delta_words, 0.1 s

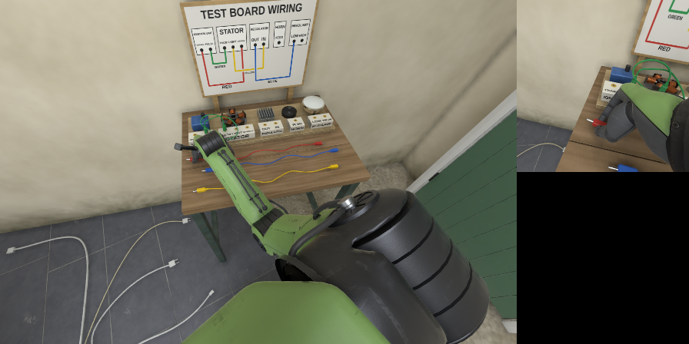R -235 599 496, -42 91 -3, -9 0 100, 1, tips 16 34 124, 16 57 125, 7 44 67, -10 41 60. Base. Camera 613, 0 81 59, 100 0 0

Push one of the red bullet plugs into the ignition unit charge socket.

R down 4 tipnear 1 cw 1 tipleft 1 close 1t500506498i501495498m500500499r500501499 B500500500
